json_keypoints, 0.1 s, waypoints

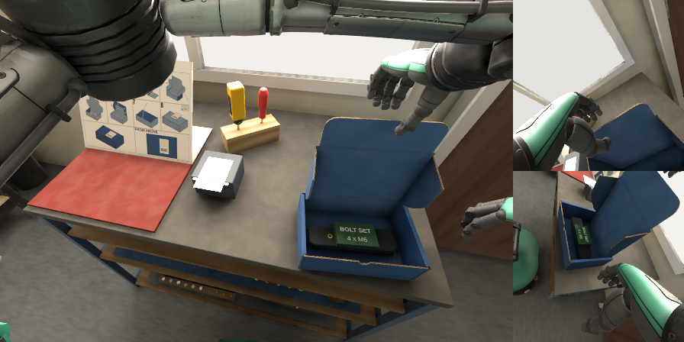R 364 -394 897, -12 -12 -98, 66 73 -18, 83, tips 15 -2 124, 21 96 126, 4 96 125, -13 96 122, -27 94 107. L 491 -174 1076, 19 2 -98, -98 -4 -19, 43, tips 16 -17 124, 21 -76 126, 4 -74 126, -13 -76 122, -27 -80 109. Base. Head 8 41. Camera 134 12 1302, 66 10 -74, 14 -99 -2
{"right": {"points": [378.6, -379.4, 1015.4, 329.9, -432.0, 906.3, 397.3, -356.3, 888.3], "thumb": [14.8, -2.2, 124.3], "index": [21.0, 95.7, 125.7], "middle": [3.9, 95.7, 125.1], "ring": [-12.6, 96.0, 121.9], "little": [-27.4, 94.4, 107.2]}, "left": {"points": [468.5, -176.5, 1194.1, 459.9, -175.8, 1070.3, 521.7, -173.0, 1082.1], "thumb": [15.5, -16.8, 124.5], "index": [21.1, -75.7, 125.7], "middle": [3.9, -73.8, 125.6], "ring": [-12.6, -76.4, 122.0], "little": [-27.5, -79.6, 109.5]}, "base": [0.0, 0.0, 0.000], "head": [0.139, 0.720]}

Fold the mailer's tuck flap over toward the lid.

{"right": {"points": [378.9, -379.8, 1015.1, 330.2, -432.4, 905.9, 397.6, -356.8, 887.9], "thumb": [14.8, -2.4, 124.3], "index": [20.9, 95.9, 125.7], "middle": [3.9, 96.0, 125.1], "ring": [-12.5, 96.3, 121.8], "little": [-28.0, 96.6, 106.3]}, "left": {"points": [468.8, -176.5, 1190.2, 464.3, -175.6, 1067.3, 517.5, -173.3, 1077.2], "thumb": [15.0, -20.8, 124.4], "index": [21.1, -69.7, 125.7], "middle": [3.9, -67.8, 125.6], "ring": [-12.6, -70.4, 122.0], "little": [-27.5, -75.7, 109.5]}, "base": [-0.5, -0.2, -0.001], "head": [0.139, 0.718]}
